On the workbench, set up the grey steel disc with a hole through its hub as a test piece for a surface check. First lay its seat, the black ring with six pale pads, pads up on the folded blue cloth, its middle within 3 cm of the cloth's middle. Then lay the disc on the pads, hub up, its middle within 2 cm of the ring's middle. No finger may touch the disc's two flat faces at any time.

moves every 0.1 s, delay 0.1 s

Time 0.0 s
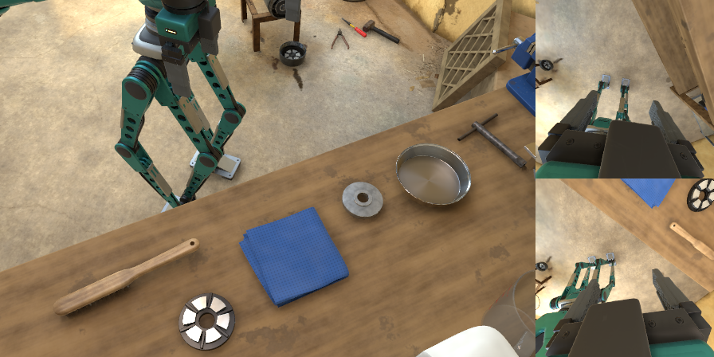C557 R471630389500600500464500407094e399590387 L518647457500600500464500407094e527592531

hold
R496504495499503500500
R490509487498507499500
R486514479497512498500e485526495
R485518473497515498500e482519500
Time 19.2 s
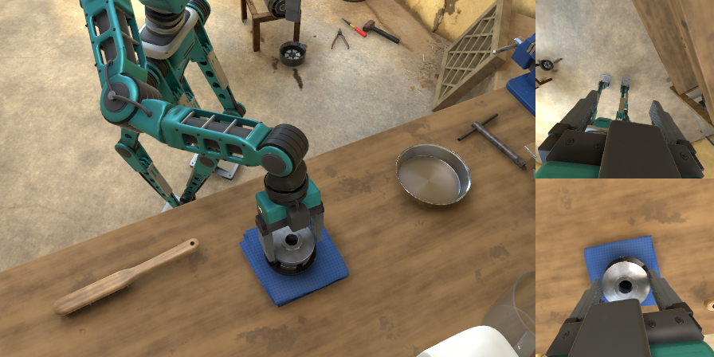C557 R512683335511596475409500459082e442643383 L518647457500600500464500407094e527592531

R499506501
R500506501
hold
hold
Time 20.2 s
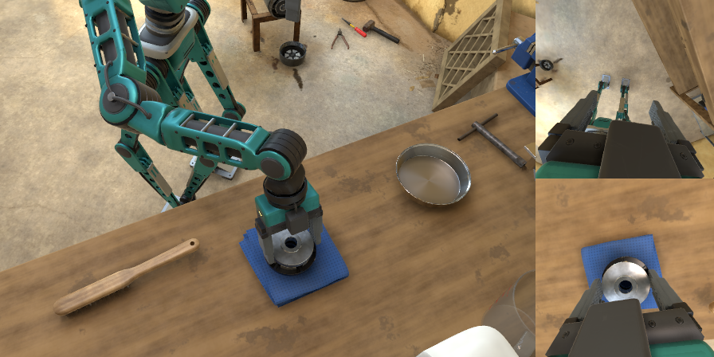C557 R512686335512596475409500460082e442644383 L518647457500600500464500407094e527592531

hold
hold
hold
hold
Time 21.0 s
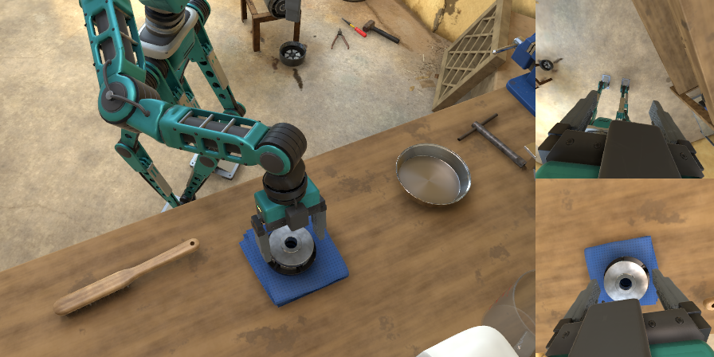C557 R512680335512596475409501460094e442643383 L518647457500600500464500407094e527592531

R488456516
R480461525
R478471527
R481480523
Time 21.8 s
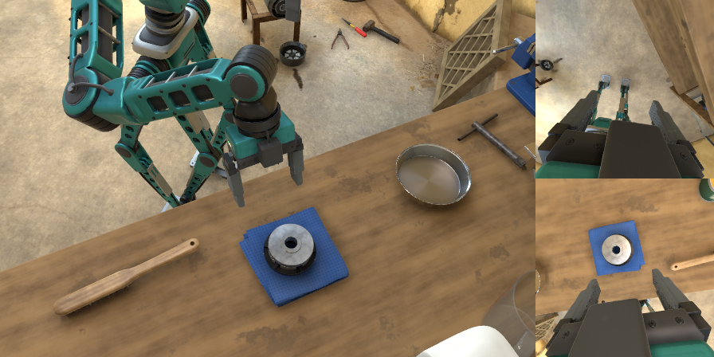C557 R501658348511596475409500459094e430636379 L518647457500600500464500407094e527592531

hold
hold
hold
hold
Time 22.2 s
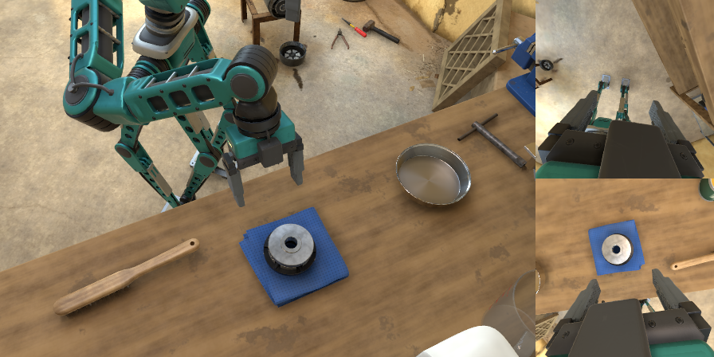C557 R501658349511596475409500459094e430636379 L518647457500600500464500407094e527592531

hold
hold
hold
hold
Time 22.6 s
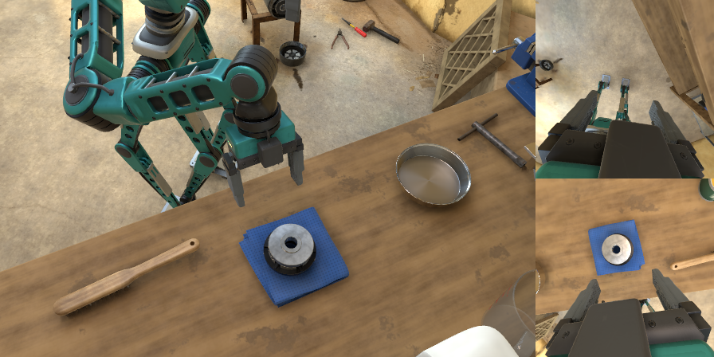C557 R501658349511596475409500459094e430636379 L518647457500600500464500407094e527592531

done
